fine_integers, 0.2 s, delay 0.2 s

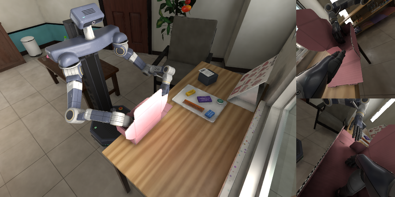R 562 -139 796, 1 1 -100, 12 99 1, 85, tips 15 -4 125, 21 96 125, 4 97 125, -12 98 122, -27 96 106. L 530 157 794, 5 -14 -99, -33 93 -15, 30, tips 55 -104 74, 27 -144 96, 4 -153 102, -18 -145 97, -40 -123 85. Base. Camera 1008 -509 1621, -48 53 -70, 76 66 -2
56165,-13882,79642,1940,31244,180,8517,1523,-352,12455,2098,9648,12538,417,9683,12496,-1244,9753,12170,-2718,9643,10635,52972,15726,79396,-5231,30624,-2240,2971,5515,-10378,7443,2696,-14379,9649,414,-15320,10226,-1793,-14462,9747,-4010,-12320,8516,0,0,0

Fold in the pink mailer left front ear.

56142,-14100,78665,1909,31335,76,8354,1228,-258,12465,2093,9666,12534,417,9513,12665,-1239,9752,12187,-2752,9786,10566,49886,21954,79149,-3078,31031,-2161,3017,5514,-10374,7447,2776,-14329,9707,408,-15319,10179,-1782,-14479,9714,-3985,-12273,8558,-11,8,5
